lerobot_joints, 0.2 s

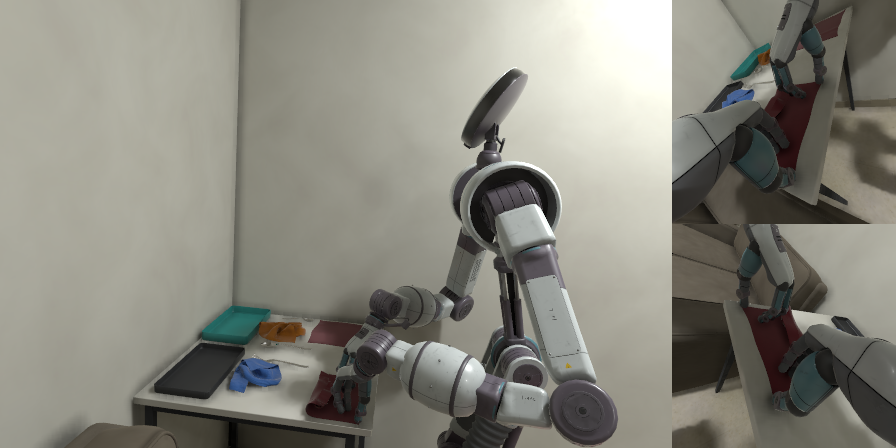R joints 13 26 -48 124 14 -68 10, 382 52 21, 0 0 -100, 69 72 0, 37, tips 21 29 153, 30 86 155, 6 87 155. L joints -12 37 -5 126 47 -61 -26, 377 237 21, 0 0 -100, -69 73 0, 37, tips 21 -30 153, 30 -87 154, 6 -87 154. Torso joints 553. Base. Camera 266 1400 704, 16 -98 -14, -98 -17 6
{"right_j1.pos": 13.1, "right_j2.pos": 26.4, "right_j3.pos": -48.0, "right_j4.pos": 123.6, "right_j5.pos": 14.0, "right_j6.pos": -67.6, "right_j7.pos": 9.7, "right_grip.pos": 31, "right_thumb_x.pos": 21.0, "right_thumb_y.pos": 29.1, "right_thumb_z.pos": 153.3, "right_index_x.pos": 30.3, "right_index_y.pos": 86.1, "right_index_z.pos": 154.7, "right_middle_x.pos": 5.5, "right_middle_y.pos": 87.0, "right_middle_z.pos": 154.6, "left_j1.pos": -12.3, "left_j2.pos": 37.1, "left_j3.pos": -4.6, "left_j4.pos": 125.7, "left_j5.pos": 47.0, "left_j6.pos": -60.7, "left_j7.pos": -26.3, "left_grip.pos": 31, "left_thumb_x.pos": 21.2, "left_thumb_y.pos": -29.5, "left_thumb_z.pos": 152.9, "left_index_x.pos": 29.6, "left_index_y.pos": -87.0, "left_index_z.pos": 154.5, "left_middle_x.pos": 6.0, "left_middle_y.pos": -87.2, "left_middle_z.pos": 154.3, "t1.pos": 552.7, "forward.pos": 0.0, "left.pos": 0.0, "turn_left.pos": 0.0}

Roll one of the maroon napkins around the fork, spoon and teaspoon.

{"right_j1.pos": 13.1, "right_j2.pos": 26.4, "right_j3.pos": -48.0, "right_j4.pos": 123.5, "right_j5.pos": 13.9, "right_j6.pos": -67.5, "right_j7.pos": 9.7, "right_grip.pos": 32, "right_thumb_x.pos": 21.9, "right_thumb_y.pos": 28.3, "right_thumb_z.pos": 153.2, "right_index_x.pos": 29.6, "right_index_y.pos": 87.4, "right_index_z.pos": 154.7, "right_middle_x.pos": 5.6, "right_middle_y.pos": 86.5, "right_middle_z.pos": 154.6, "left_j1.pos": -12.3, "left_j2.pos": 37.0, "left_j3.pos": -4.8, "left_j4.pos": 125.5, "left_j5.pos": 46.9, "left_j6.pos": -60.4, "left_j7.pos": -26.4, "left_grip.pos": 32, "left_thumb_x.pos": 21.2, "left_thumb_y.pos": -28.5, "left_thumb_z.pos": 153.9, "left_index_x.pos": 30.5, "left_index_y.pos": -87.1, "left_index_z.pos": 154.4, "left_middle_x.pos": 6.0, "left_middle_y.pos": -86.9, "left_middle_z.pos": 154.3, "t1.pos": 552.4, "forward.pos": 0.0, "left.pos": -0.2, "turn_left.pos": 0.0}
